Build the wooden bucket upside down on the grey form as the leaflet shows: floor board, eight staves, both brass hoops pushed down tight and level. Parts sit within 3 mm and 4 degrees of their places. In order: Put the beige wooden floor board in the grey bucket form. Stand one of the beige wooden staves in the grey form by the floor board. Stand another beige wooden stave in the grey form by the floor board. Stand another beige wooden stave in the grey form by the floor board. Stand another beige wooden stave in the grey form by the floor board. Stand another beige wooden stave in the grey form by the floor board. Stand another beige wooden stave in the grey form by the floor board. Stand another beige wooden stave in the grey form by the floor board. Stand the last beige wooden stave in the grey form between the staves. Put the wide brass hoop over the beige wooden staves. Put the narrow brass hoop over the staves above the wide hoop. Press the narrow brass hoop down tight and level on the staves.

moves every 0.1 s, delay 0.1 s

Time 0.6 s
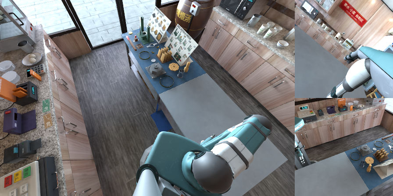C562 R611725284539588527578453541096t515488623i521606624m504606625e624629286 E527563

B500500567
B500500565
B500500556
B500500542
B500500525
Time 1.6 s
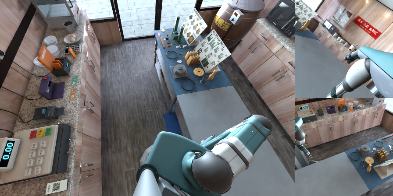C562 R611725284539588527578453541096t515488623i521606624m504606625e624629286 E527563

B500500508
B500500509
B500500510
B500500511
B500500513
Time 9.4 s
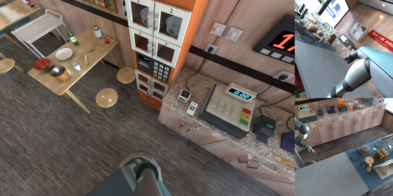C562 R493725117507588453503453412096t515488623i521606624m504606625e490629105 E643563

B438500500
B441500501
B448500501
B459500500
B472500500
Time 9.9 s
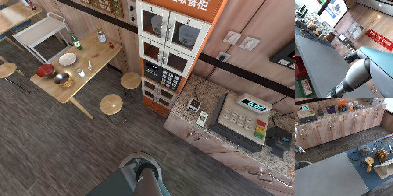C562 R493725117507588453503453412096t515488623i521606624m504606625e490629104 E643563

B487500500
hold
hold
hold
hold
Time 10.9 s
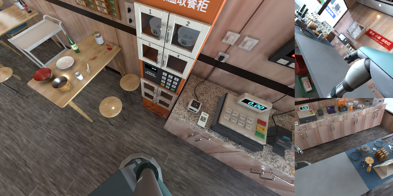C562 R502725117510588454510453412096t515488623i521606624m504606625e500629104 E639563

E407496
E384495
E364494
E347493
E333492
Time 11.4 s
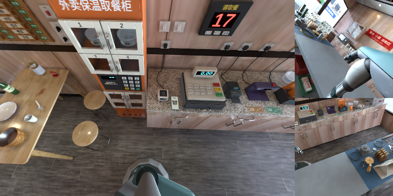C561 R571726139535588468558453434096t515488623i521606624m504606625e576630127 E604561

E322492
E315492
E312492
E312491
E317492
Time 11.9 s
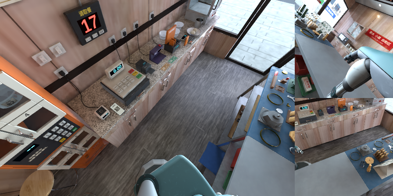C558 R620726239546588511588453510096t515488623i521606624m504606625e633630237 E548559

E325492
E337493
E352493
E371494
E392495
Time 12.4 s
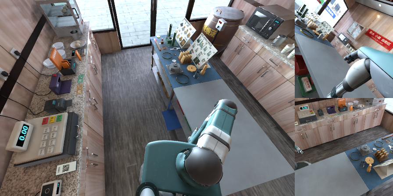C556 R577727328522588542550453572096t515488623i521606624m504606625e587631336 E500557

E415496
E439497
E464498
hold
hold
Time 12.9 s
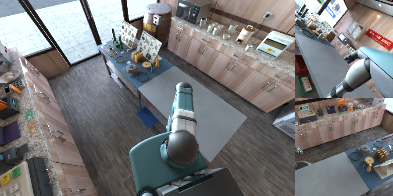C555 R543727347508588547525453585096t515488623i521606624m504606625e550631358 E481556

hold
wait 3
B500500501
B500500507
B500500519
B500500533
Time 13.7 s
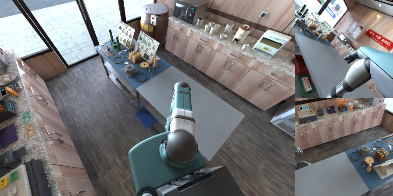C555 R543727348508588547524453585096t515488623i521606624m504606625e548631359 E481556

R499500500 B500500546
B500500557
B500500566
B500500572
B500500577
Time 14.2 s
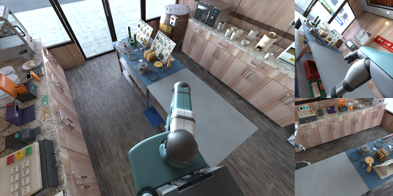C555 R542727348507588547524453585096t515488623i521606624m504606625e547631359 E481556

B500500578
B500500578
B500500574
B500500568
B500500559
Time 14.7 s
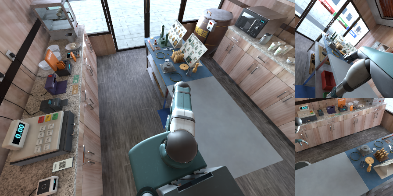C555 R542727348508588547524453585096t515488623i521606624m504606625e547631359 E481556

B500500549
B500500536
B500500523
B500500510
R501500500 B503500502
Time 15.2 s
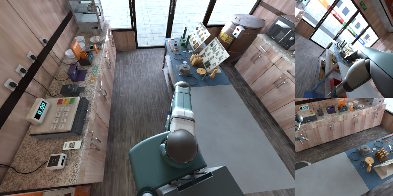C555 R543727348508588547524453585096t515488623i521606624m504606625e549631359 E481556

B507500498
B513500497
B519500496
B525500495
B530500494
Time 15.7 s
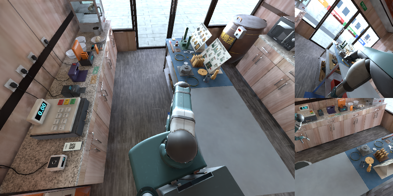C555 R543727348508588547524453585096t515488623i521606624m504606625e549631360 E481556

B535500493
B540500493
B544500492
B549500491
B554499490
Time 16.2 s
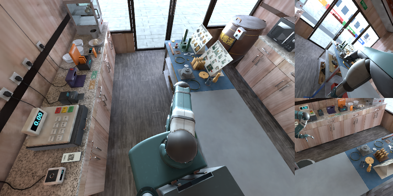C555 R543727348508588547524453585096t515488623i521606624m504606625e549631361 E481556

B558499490
B561499491
B564500491
B567499489
B570499487
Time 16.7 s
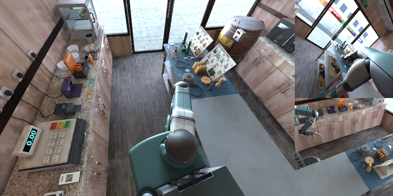C555 R543727348508588547524453585096t515488623i521606624m504606625e549631362 E481556

B572499488
B575499489
B576499487
B577499487
B577499488
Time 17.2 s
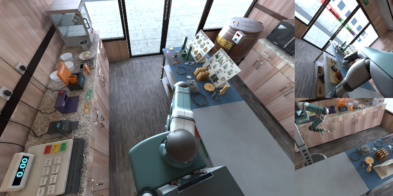C555 R543727348508588547524453585096t515488623i521606624m504606625e549631362 E481556

B577499487
B577499487
B576499487
B576499488
B574499488
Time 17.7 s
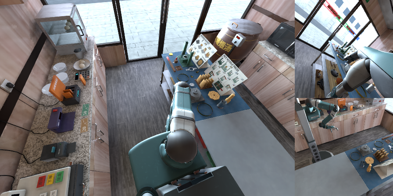C555 R543727348508588547524453585096t515488623i521606624m504606625e549631362 E481556

B573499488
B570499488
B567499489
B565500490
B561500491
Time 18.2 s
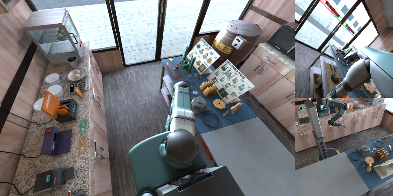C555 R543727348508588547524453585096t515488623i521606624m504606625e549631361 E481556

B558500490
B553499489
B549500491
B545500493
B540500494
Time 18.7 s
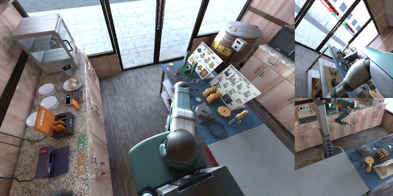C555 R543727348508588547524453585096t515488623i521606624m504606625e549631360 E481556

B535500493
B530500495
B524500495
B519500496
B513500497
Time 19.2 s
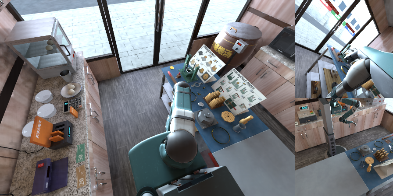C555 R543727347508588547524453585096t515488623i521606624m504606625e549631359 E481556

B508500499
B503500498
B502500494
B503500487
B507500478
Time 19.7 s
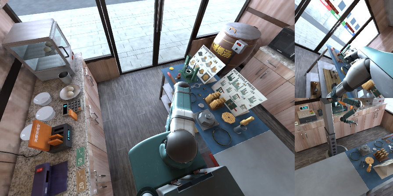C555 R543727348508588547524453585096t515488623i521606624m504606625e550631359 E481556

B510500470
B512499462
B514499454
B517499448
B519499442
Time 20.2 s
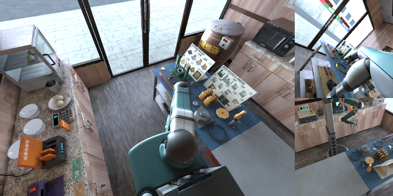C555 R543727348508588547524453585096t515488623i521606624m504606625e551631360 E481556

B521499435
R501500500 B522498430
B524498425
B525498422
R500500501500500500500 B526498420
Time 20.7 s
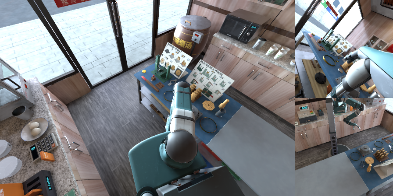C555 R543727348508588547524453585096t515488623i521606624m504606625e552631360 E481556

B527498417
R501500500 B527498415
B527497414
B527497413
B527497416
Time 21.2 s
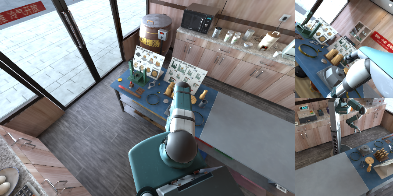C555 R543727348508588547524453585096t515488623i521606624m504606625e552631359 E481556

B527498418
B526498421
B525498422
B524498425
B522498431
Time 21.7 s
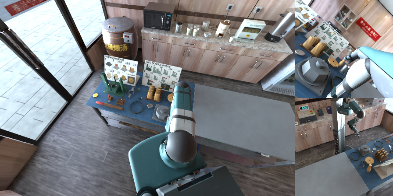C555 R543727348508588547524453585096t515488623i521606624m504606625e552631359 E481556

R500500500 B520498436
B519498441
B517498448
B514499456
B512499463
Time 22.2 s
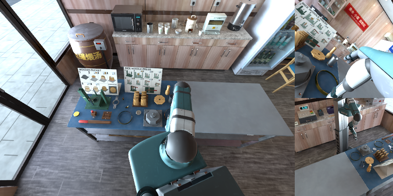C555 R543727348508588547524453585096t515488623i521606624m504606625e551631359 E481556

B509499469
B507499477
R499500500 B504499486
B502499493
hold
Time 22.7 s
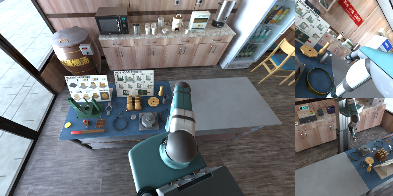C555 R543727348508588547524453585096t515488623i521606624m504606625e549631358 E481556

hold
hold
hold
hold
Rt500499500i500502500 B500500500
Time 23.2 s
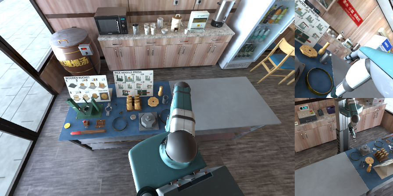C555 R543727348508588547524453585096t515488623i521606624m504606625e549631359 E481556

Rt500493497i500508496m500504498
Rt500485492i500518489m500513492
Rt502481487i500521485m500519487
Rt501483486i500517487m500518486
Rt501490491i500510490m500512491
Rt499496495i500504495m500506495
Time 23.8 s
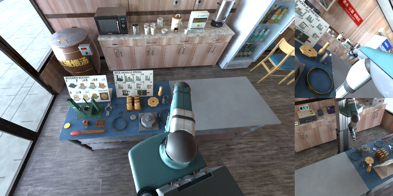C555 R543727348508588547524453585096t516466609i521627610m504627611e549631359 E481556

hold
Rt499499499
R500504516497498500500t499504505i500495504m500495504
R499511545493496501500t500504505
R496511567490494501500i500496504m500495504
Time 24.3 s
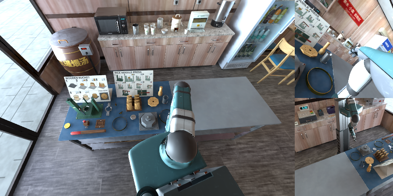C555 R542729352507589545522455587096t515466609i521627609m504628610e548624361 E481556

R493504575489493501500t500503503i500496504m500495504
R490493574489493501500t500503502i500496503
R487483572489493501500t500504502
R483473569489493500500t500502501m500501500
R480465565490493500500t500503501i500496502m500499500
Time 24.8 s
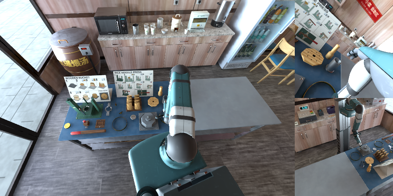C555 R538727390501596528512473595096t515471613i521621614m504622615e538594361 E481556

R477457558490493500500t500499500i500500501m500499501
R475451552490494500500t500501501i500499501
R474445545491494500500t500507504i500495502m500496501
R474440539491494499500t500501500i500501499m501500500
R473437531491494499500m500501500
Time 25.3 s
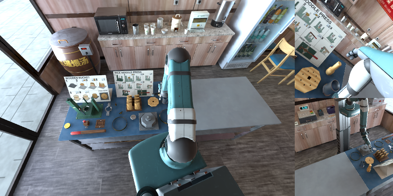C555 R525703417499599511500489599096t515476616i521617616m504619616e529569351 E481556

R472434524491494499500
R478447515494496499500
R488474507497498500500
R497495502
hold
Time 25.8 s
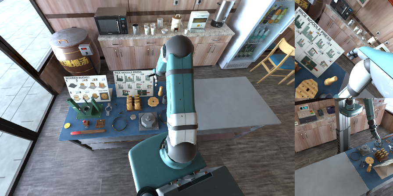C555 R516679426500600500493500600096t515474614i521621614m504621616e526557343 E481556

hold
hold
hold
R499500500
hold
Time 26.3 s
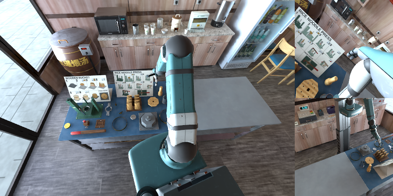C555 R516679426500600500493500600096t514473614i521621614m504621616e526557343 E481556

R500500499
R500500499
hold
hold
R500502500
R500506500e500506500
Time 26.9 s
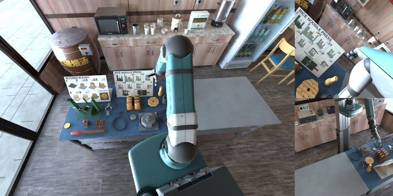C555 R516679426500600500493500600096t514473614i521621614m504621616e526557343 E481556

R500511500e500511500
R500515500e500516499
R500518500e500519499
R500523500e500523500
R500526500e500525502
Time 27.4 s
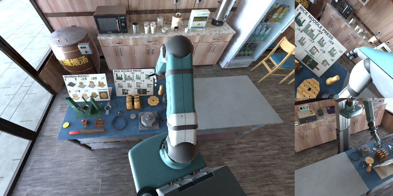C555 R516679426500600500493500600096t514473614i521621614m504621616e526559343 E481556

R500528500e500526503
R500525500e500524502
R500522500e500522500
R500520500e500521499
R500521500e500522500
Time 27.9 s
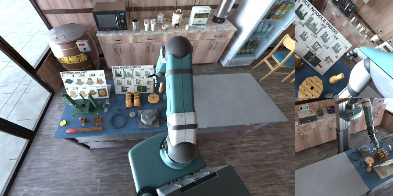C555 R516681426500600500493500600096t514473614i521621614m504621616e526559344 E481556

R500522500e500522500
R500523500e500522500
R500522500e500522500
R500521500e500521500
R500521500e500521500
